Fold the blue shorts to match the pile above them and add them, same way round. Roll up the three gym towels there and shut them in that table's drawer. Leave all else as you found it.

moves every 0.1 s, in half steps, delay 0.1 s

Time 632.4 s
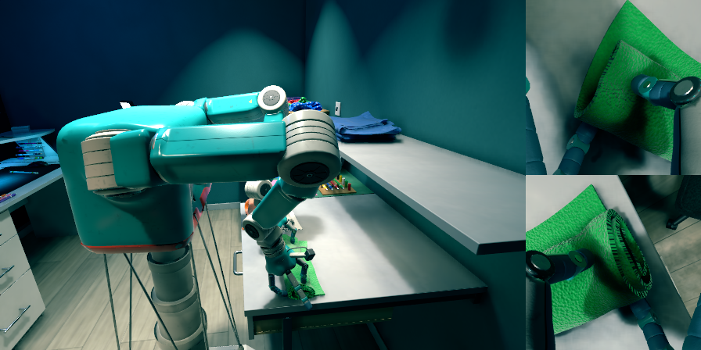C519 R515629395538593502413536468043t500471623i596500609m500527623r404500608e514525351 L513629447537593501590464475041t500528623i593500611m500473624r404500608e508519483

R500500500t500506500m500495500 Lt500494500m500506500
Rm500495500 L500500500t500494500m500506500
R498502499t500507499m500495500 L500502500t500493499m500506499
Rt500502499m500495500 Lt500493499m500507499
Rm500494500 Lt500497499m500506499
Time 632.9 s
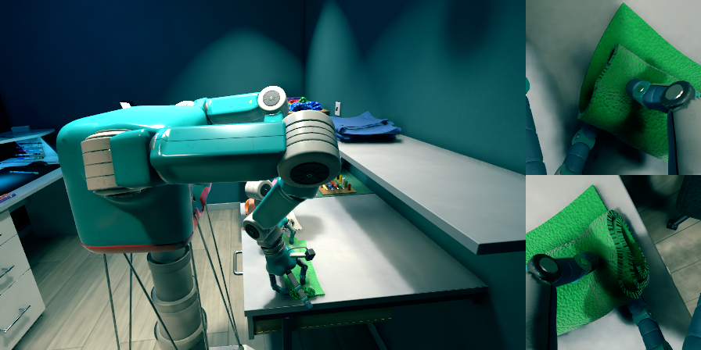C519 R516630395538593502413536468032t500475624i596500609m500521623r404500608e514525351 L513630447538593501590464475029t500522624i594500611m500480624r404500608e508519482

Rm500494500 Lm500506500
Rm500494500 L499502502m500506500
R499502497m500494499 Lm500506500
Rm500494499 Lm500507499
Rm500494499 Lm500508499
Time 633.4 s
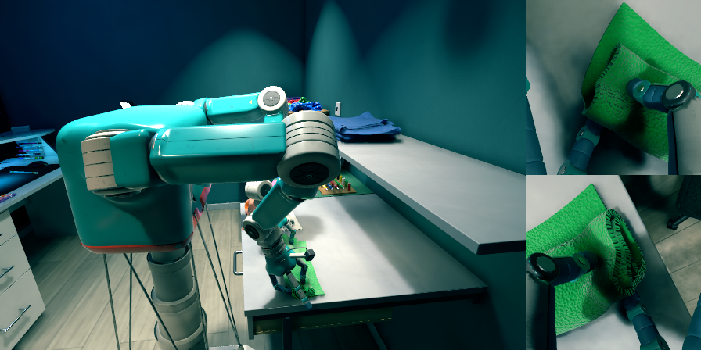C519 R515630395538593502413536468027t500474624i596500609m500514623r404500608e514526351 L513630447538593501590464475025t500523624i594500611m500485624r404500608e508520483

Rm500494500 Lm500508499
R501502498m500494500 Lt500491497i502500498m500510495
Rt500502499m500494499 Lt500479490i500500499m500525483r504500503
Rm500492499 L502502501t500469481i498500502m500536468r505500504
Rm500491501 Lt500468479i496500503m500536466r505500504
